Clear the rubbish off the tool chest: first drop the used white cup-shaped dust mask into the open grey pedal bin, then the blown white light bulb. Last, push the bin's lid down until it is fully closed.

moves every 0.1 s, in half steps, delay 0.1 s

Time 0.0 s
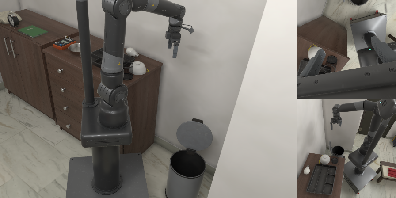C536 R543677604500600500514500401110e472592538

hold
R496504505500498500500
R488510511500494500500
R475522526500488500500
R460534542500480500500
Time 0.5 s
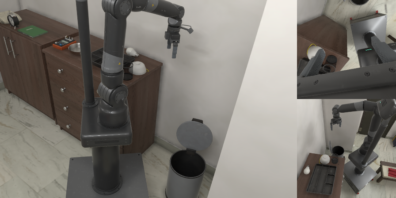C536 R541678605500600499516500401110e472592538

R446548559500472500500
R436556566500468500500
R432560571500466500500
R431560572502464501500
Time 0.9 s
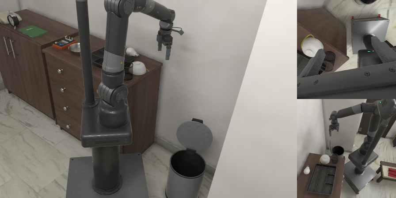C536 R530688617500600499535499406110e474592542

R431560572502464501500
R429560571500464500500
R431558572501464498500
R430556574503464500500
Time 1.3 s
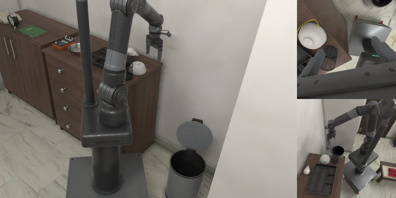C536 R516700632500600499558499418110e478594551

R428554575502464501500
R428554575502464501500
R432550571500468500500
R438542565503472500500
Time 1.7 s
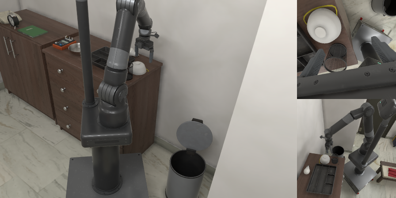C536 R502712647500600499576500435110e483597563

R451532550502476501500
R467520535502484501500
R484510518500492500500
R493502508
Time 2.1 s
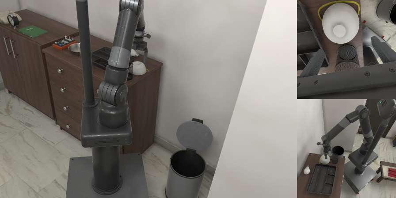C536 R493718656500600500585500447110e485602574

R499500502
hold
hold
R502508507
R505520515
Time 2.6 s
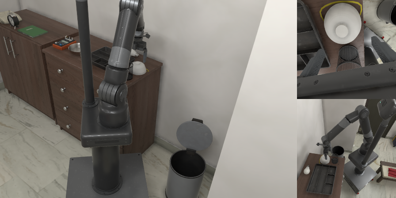C536 R493718657500600500585500447110e485602574

R509542526
R509560532
R507570525
R504566511500500500460
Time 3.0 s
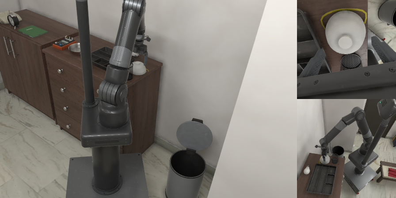C536 R494727662500600499585500447110e488606582

R502550501500500500460
R500534500501500498460
R500516500
R498506499500500500460
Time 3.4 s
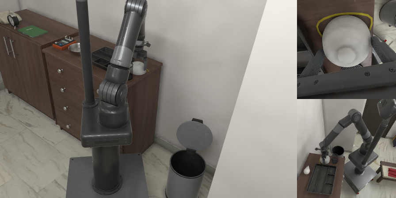C536 R495737663500600500585500447106e490610588

R498504499500500500490
R500502500500500500490
R500500500502500501490
R500498500500500500490
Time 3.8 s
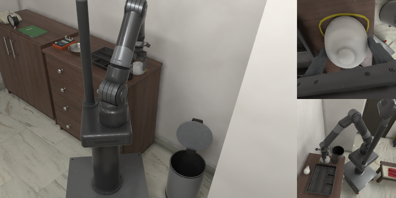C536 R495737663500600500585500448094e490611588

R500500500500500500490
hold
R500500500500500500490
R500498500500500500490
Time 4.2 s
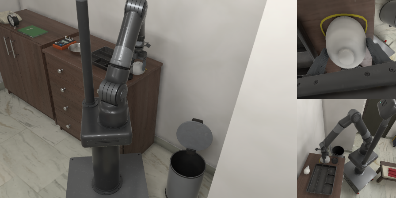C536 R495737663500600500585500448086e490611588

R500498500500500500490
R500498500500500500490
R500500500500500500490
R500500500500500500490
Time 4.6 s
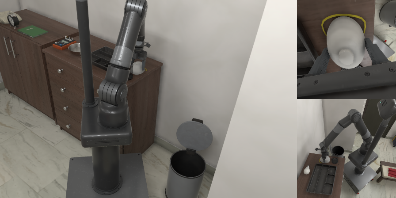C536 R495737663500600500585500448080e490611588

R500500500500500500490
R500500500500500500490
hold
hold
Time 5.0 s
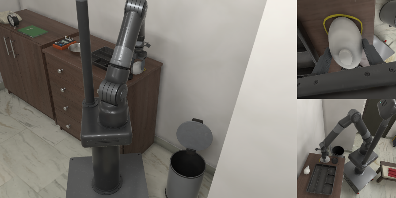C536 R495737663500600500585500448069e490611588

R500486500
R501470498
R509446489500500500497
R522434474
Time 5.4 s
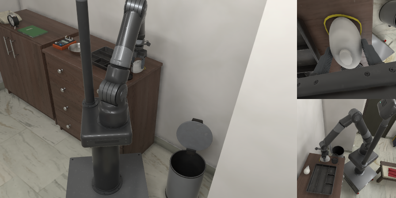C536 R495733663500600500585500448067e490610587

R543446448500502500500
R563472425500504500500
R578494411500506500500
R581502408500506500500
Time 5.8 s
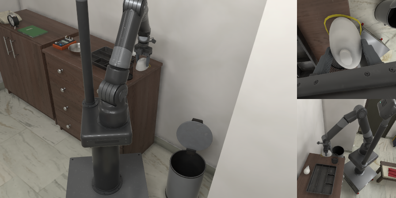C536 R505725651500600500584500446066e489603576

R581512408498506499500
R579518410500504497500
R578528411500504497500
R577534413501506498500
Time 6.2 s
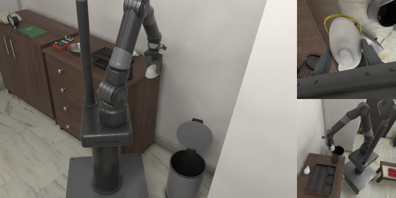C536 R521727633501600501582500443066e491600566

R574544416498506499500
R571552419498506499500
R567562423498506499500
R566570425501506498500
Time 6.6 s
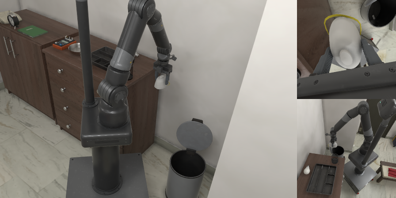C536 R535737616501600500580499440066e497600562

R561578431501504498500
R557584435501504498500
R553588440500506497500
R550592443500506497500
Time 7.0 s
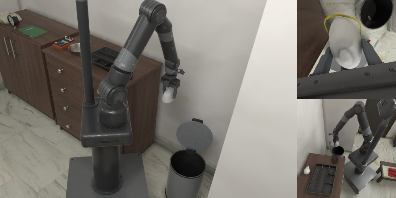C536 R547753602502600501578499437066e510606563

R548594446500506497500
R548596446
R548596446500504500500
R548596446501506498500
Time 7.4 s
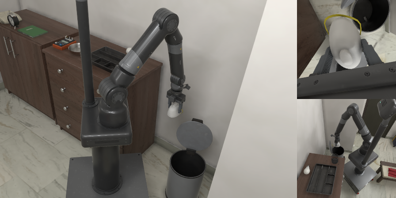C536 R557772591503600501576498435066e526617568

R548596446501506498500
R546596447500504497500
R548596446500504497500
R548596446501506498500
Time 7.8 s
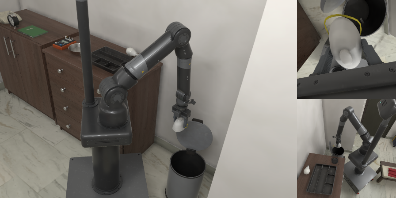C536 R566792580503600501573498432066e543633568

R548596446501506498500
R545598449501506498500
R542600455
R541604459498504499500
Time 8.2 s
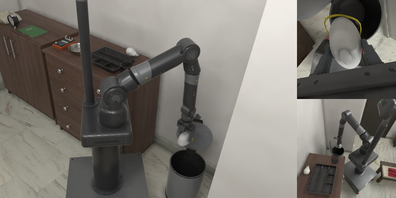C536 R575812569504600501571498429066e556651563

R539608471498504499500
R534610479501504498500
R529614488
R525614498
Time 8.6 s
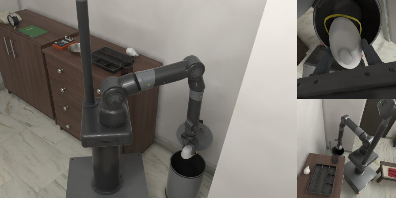C536 R583834564504600501569498428066e566673559

R520606507
R515592510
R509568511
R505542507
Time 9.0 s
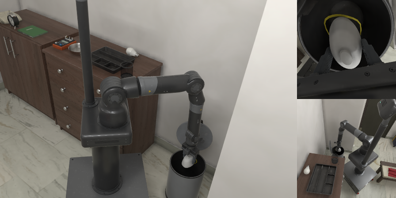C536 R587855565504600501569498428066e569695558

R505518504
hold
hold
hold
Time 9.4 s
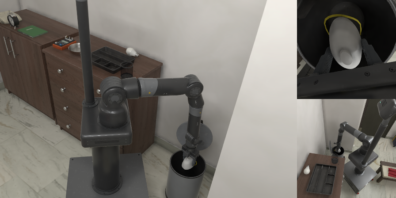C536 R587859565505600502569498428066e568701559

hold
R500500500500500500540
R500500500500500500540
R498500499500500500540
R498498499500500500540
R500498500500500500535
hold
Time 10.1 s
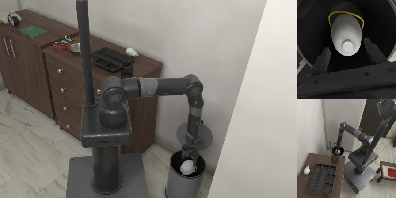C536 R587859565505600502569498428084e568701559

hold
hold
hold
hold
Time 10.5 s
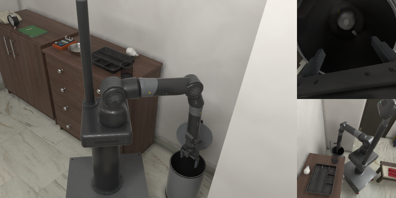C536 R587859565505600502569498428110e568701559

R498488499
R495472496
R494442492
R488418489
R484396494
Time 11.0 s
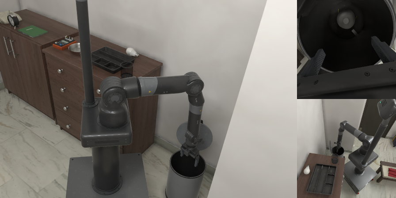C536 R586853565505600502569498428110e568695559

R477388501
R474384512500502500500
R469386520499506502496
R464390532500510503500
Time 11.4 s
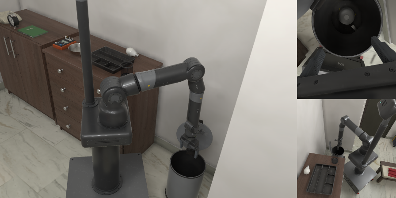C536 R582831565505600502569498427110e565673560

R463394542502514501492
R459398552502516501500
R457402561502516501497
R456406562502514501500
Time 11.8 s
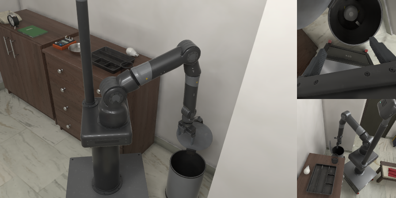C536 R575810572505600502562498421102e556652565

R456406562502514501497
R457406564502516501500
R456406565502516501497
R454406564503514503500
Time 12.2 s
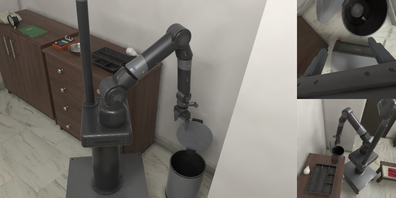C536 R566790585505600502553499415096e542634571

R456406562503514503497
R459406562502516501500
R456406565500516503497
R454406564500514503500
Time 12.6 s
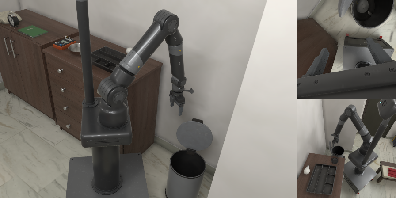C536 R558771598505600504543501410090e525619574

R456406562502514501497
R457408564502514501500
R456408565502516501496
R453412568502516501500
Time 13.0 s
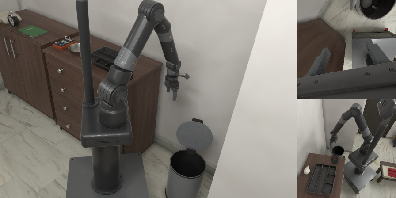C536 R549752611504600504534502406084e507608573

R451414571502516501497
R448422577502516501500
R446428580502516501497
R442436584502516501500
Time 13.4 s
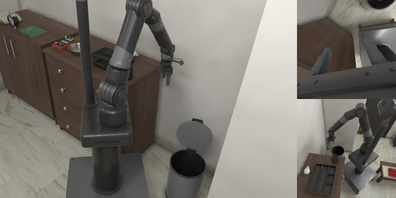C536 R539735625504600504523503403077e493602571

R439442587502516501500
R435452592503516500500
R435460595504516501500
R434470596503516503500
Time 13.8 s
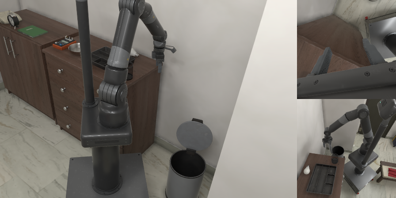C536 R527723643505600505511504401074e485601573

R434478596502516501500
R431488599502516501500
R431492599503516500500
R431498599502516501500
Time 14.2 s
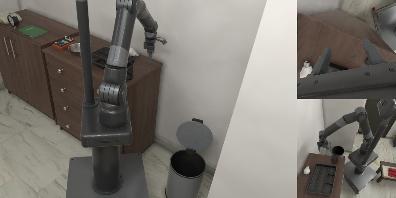C536 R514718663505600506500506400074e481604581

R431500599502516501500
R433504601503516503500
R431504599504514501500
R431504599503514500500
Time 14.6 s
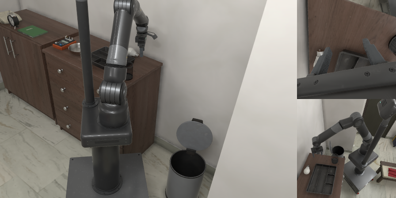C536 R500718683505600506488507401074e476611594

R431502599503514500500
R433502601502516501500
R433502598503516503500
R438504592503514500500
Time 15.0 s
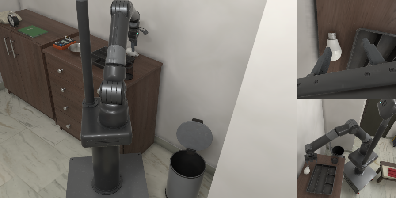C536 R487719703506600507478508403074e471622607

R446502580503512500500
R460502558503508500500
R475500537502506501500
R490500518
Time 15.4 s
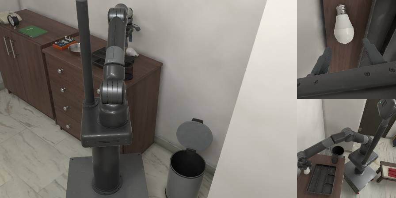C536 R475720720506600507470509405074e465635618

R496500507
R500498500
hold
hold
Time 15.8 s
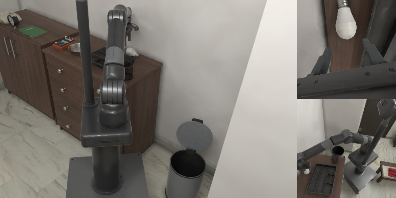C536 R474720722506600507468509406074e465637620

hold
R504504498499502502500
R511512496497506503500
R521524494495510506500
R526536491491514508500
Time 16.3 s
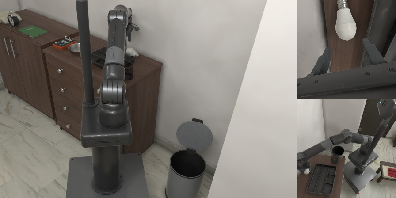C536 R475721722505600507467508406074e466638620

R526556491491512508500
R521568492492510506500
R512564495
R504554498
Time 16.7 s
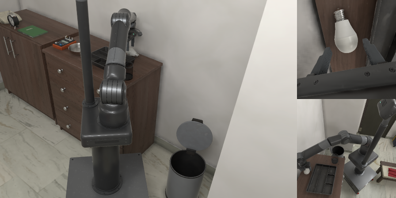C536 R480731720500600501459501409074e470643624

R500540500
R500528500
hold
R500504500
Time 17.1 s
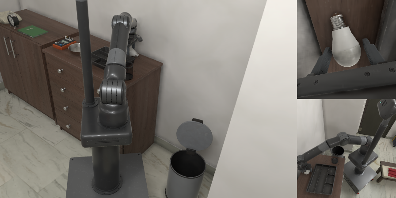C536 R480740720500600500458500409074e470647626

hold
R500500500500500500478
hold
hold
hold
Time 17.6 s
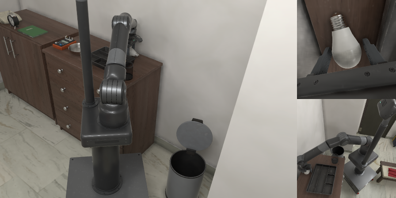C536 R480740720500600500458500409073e470647626

hold
hold
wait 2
R500486500
R500470497
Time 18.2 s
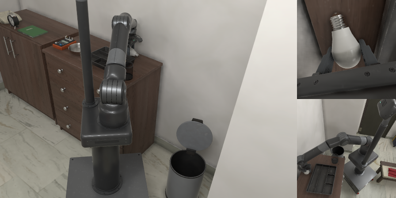C536 R480740720500600500458500409057e470647626

R502442494
R509424484
R527424457500494500500
R545442428500488500500
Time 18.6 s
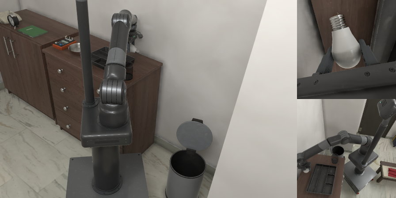C536 R481731718500600500458500409057e470642623

R559468408498484499500
R560488401498482499500
R563500398498482499500
R561498397498484499500
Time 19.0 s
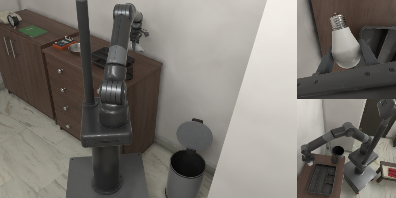C536 R491723702500600500467500405057e475626610

R564498397498484499500
R566498398498484499500
R566500398498482499500
R563500398498482499500
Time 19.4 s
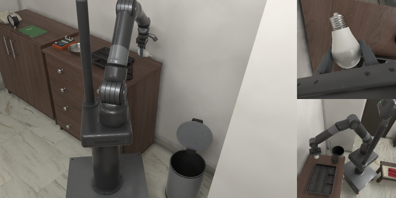C536 R504723681501600500479500402057e480614597

R563502398498482499500
R563504398498484499500
R563510398498484499500
R563516398498482499500e514478454
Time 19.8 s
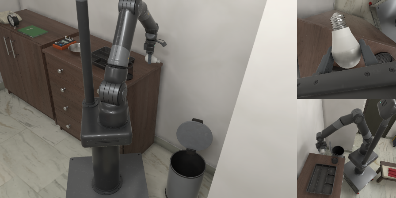C536 R517724660501600500491500400057e484607584

R563526401498482499500
R562534403498482499500
R559544406500482500500
R557550409500482500500
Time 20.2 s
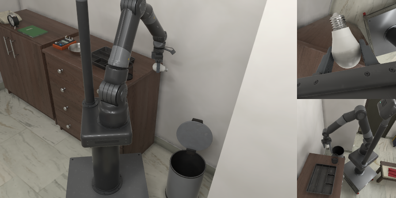C536 R529728640502600500504500400057e488603576

R555558413498482499500
R553566416500482497500
R552574420500482497500
R548580425498482499500
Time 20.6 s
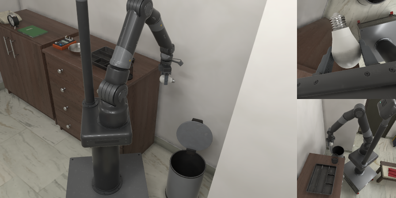C536 R540740622502600500517500401057e496604573

R545586431498482499500
R541590435498482499500
R540592437501482498500
R540594437501484498500
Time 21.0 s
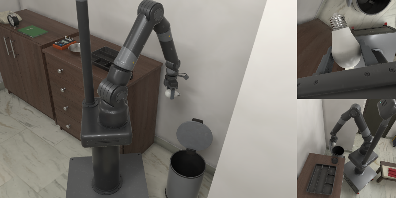C536 R549757608503600500529499404057e510611575

R540594437501484498500
R539594438498484499500
R539594438498484499500
R539594438500484497500
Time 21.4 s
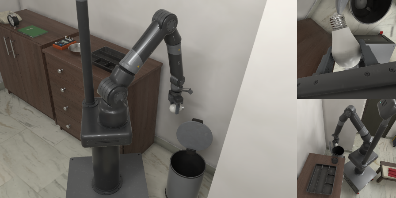C536 R557777595503600500540499409057e528623576

R540592437501484498500
R540592437501482498500
R540594437500482497500
R539594438500484497500
